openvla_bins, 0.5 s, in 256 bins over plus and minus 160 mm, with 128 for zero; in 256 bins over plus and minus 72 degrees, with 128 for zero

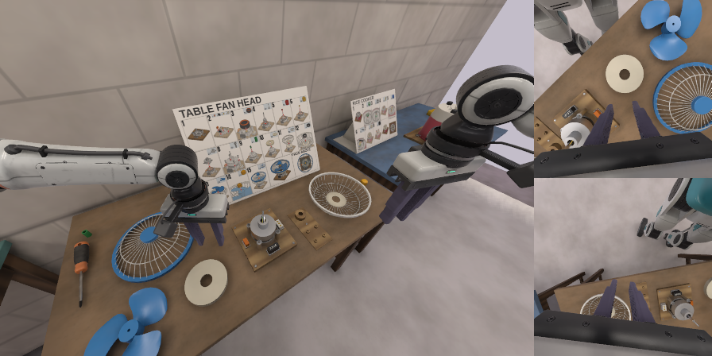R 288 84 404, 0 73 68, -98 14 -16, 28. L -153 169 487, 0 73 68, -100 -1 2, 44. Base. Camera 566, 0 -73 -68

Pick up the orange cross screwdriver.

128 128 128 128 128 128 56 33 138 123 128 114 115 87 128 128 128
